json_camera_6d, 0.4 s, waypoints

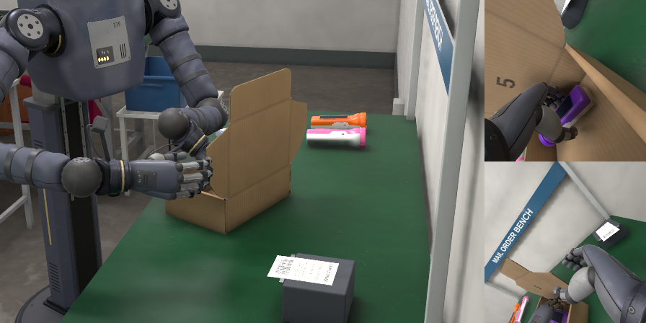R -96 -2 1388, 60 -22 77, 80 25 -55, 48, tips 15 15 124, 21 78 125, 4 78 125, -13 79 121, -28 81 109. L -15 79 1648, 38 75 54, -74 -10 66, 56, tips 14 -11 125, 21 -82 126, 4 -82 126, -13 -82 122, -27 -84 110. Base. Camera 1478, -1 -93 -37
{"right": {"position": [-0.096, -0.002, 1.388], "rotation": [0.069, -0.944, -0.322, 0.800, 0.245, -0.547], "gripper": 0.048, "thumb": [0.015, 0.015, 0.124], "index": [0.021, 0.078, 0.125], "middle": [0.004, 0.078, 0.125], "ring": [-0.013, 0.079, 0.121], "little": [-0.028, 0.081, 0.109]}, "left": {"position": [-0.015, 0.079, 1.648], "rotation": [-0.546, 0.658, -0.518, -0.745, -0.099, 0.660], "gripper": 0.056, "thumb": [0.014, -0.011, 0.125], "index": [0.021, -0.082, 0.126], "middle": [0.004, -0.082, 0.126], "ring": [-0.013, -0.082, 0.122], "little": [-0.027, -0.084, 0.110]}, "base": [0.000, 0.000, 0.000]}

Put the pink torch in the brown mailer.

{"right": {"position": [-0.096, -0.002, 1.388], "rotation": [0.069, -0.944, -0.322, 0.800, 0.245, -0.547], "gripper": 0.048, "thumb": [0.015, 0.015, 0.124], "index": [0.021, 0.078, 0.125], "middle": [0.004, 0.078, 0.125], "ring": [-0.013, 0.079, 0.121], "little": [-0.028, 0.081, 0.109]}, "left": {"position": [-0.012, 0.019, 1.637], "rotation": [-0.553, 0.654, -0.517, -0.743, -0.107, 0.660], "gripper": 0.056, "thumb": [0.015, -0.011, 0.125], "index": [0.021, -0.082, 0.126], "middle": [0.004, -0.082, 0.126], "ring": [-0.013, -0.082, 0.122], "little": [-0.027, -0.084, 0.110]}, "base": [0.000, 0.000, 0.000]}
